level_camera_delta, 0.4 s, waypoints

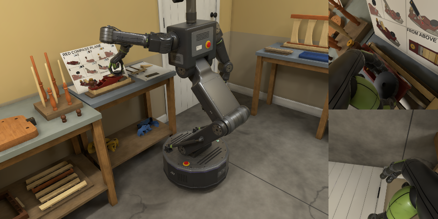R 302 1009 1934, -11 -4 99, -20 98 2, 70, tips 15 5 124, 24 89 125, 6 90 126, -10 40 66, -22 39 60. L -372 578 1675, 0 100 -1, 92 0 38, 48, tips 15 -17 124, 24 -79 125, 6 -80 125, -10 -40 62, -21 -40 56. Base. Camera 1443, -3 48 88, 100 7 0

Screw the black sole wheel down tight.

R500500500500500500499t500500500i500500500m500500500r500500500l500500500 L501501498500596499485t500488498i499507499m500505499r500499496l500500497 B500500500
